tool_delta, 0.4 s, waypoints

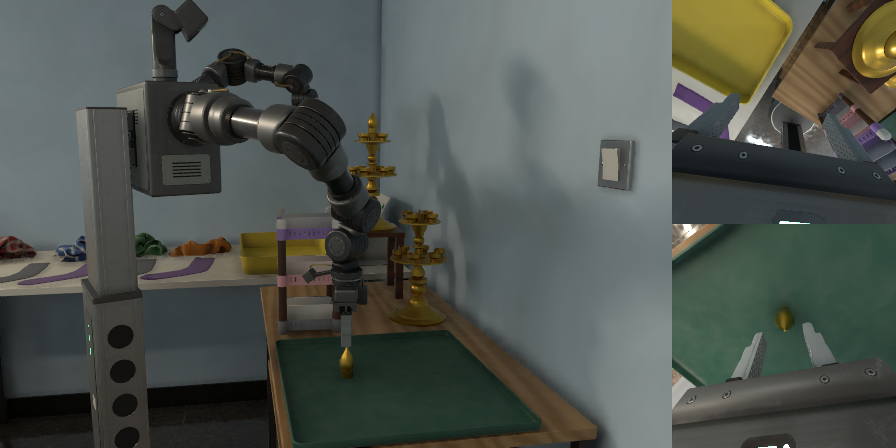R 23 449 1208, 0 100 0, 5 0 100, 49. L -107 106 2025, 0 100 0, 51 0 -86, 110. Base. Camera 545, 0 16 99, 100 0 0

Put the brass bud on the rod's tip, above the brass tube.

R497500558500500499500 L501500500 B500500500
